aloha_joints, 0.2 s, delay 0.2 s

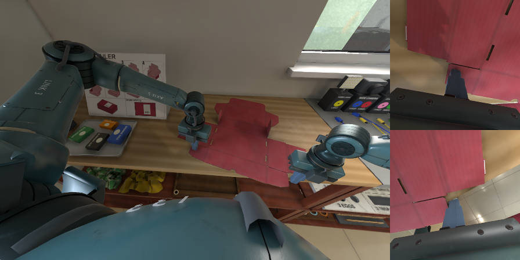R joints 91 55 -105 116 84 -76 62, 401 -225 12, 1 0 -100, -1 -100 0, 0. L joints 101 37 -117 112 -90 68 -109, 409 143 15, 1 0 -100, -2 -100 0, 0. Torso joints 369. Base. Head 21 46. Camera 103 28 448, 65 25 -72, 35 -94 0
[1.762, 0.653, -2.040, 1.951, -1.563, 1.182, -1.901, 0.00, 1.580, 0.961, -1.834, 2.020, 1.458, -1.332, 1.083, 0.00, 0.369, 0.000, 0.000, 0.000, 0.360, 0.800]

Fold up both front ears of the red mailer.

[1.747, 0.652, -2.050, 1.945, -1.574, 1.169, -1.903, 0.00, 1.583, 0.933, -1.823, 2.019, 1.470, -1.344, 1.106, 0.00, 0.368, 0.000, 0.000, 0.000, 0.359, 0.800]
